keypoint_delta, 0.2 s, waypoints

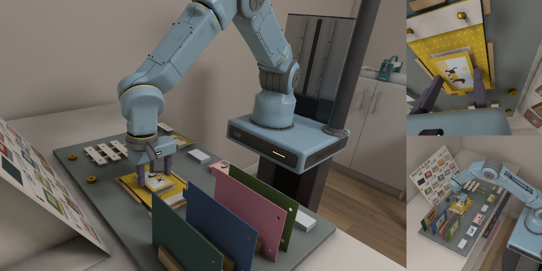R -113 365 543, 0 100 0, -75 1 -66, 59. Base. Camera 410, 3 41 91, 100 -6 0

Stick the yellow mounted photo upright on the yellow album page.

R500502500497501497504500503
